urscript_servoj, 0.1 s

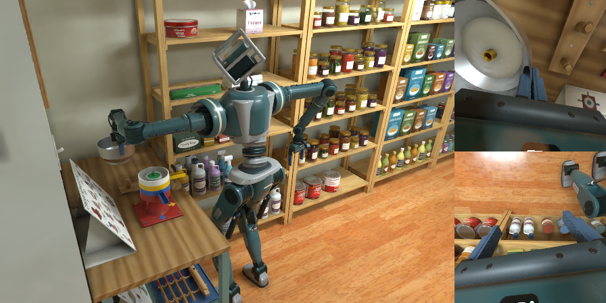R joints 72 129 -147 124 43 -29 17, -4 -449 756, -1 0 -100, 0 100 0, 110. L joints 80 72 -84 90 86 -82 92, 470 445 948, 7 -1 -100, -96 26 -7, 2. Torso joints 418. Base. Camera -1058 1156 1751, 64 -62 -45, -69 -72 0
servoj([1.2587, 2.2494, -2.5588, 2.1625, 0.7479, -0.5068, 0.3013]) # right
rq_move(0) # right
servoj([1.3996, 1.2588, -1.4706, 1.5654, 1.5049, -1.4353, 1.6123]) # left
rq_move(250) # left
set_torso([0.418])
set_base([0.000, 0.000, 0.0000])

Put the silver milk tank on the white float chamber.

servoj([1.2593, 2.2484, -2.5600, 2.1606, 0.7486, -0.5051, 0.3008]) # right
servoj([1.4152, 1.4065, -1.4354, 1.6331, 1.5377, -1.4698, 1.5364]) # left
rq_move(254) # left
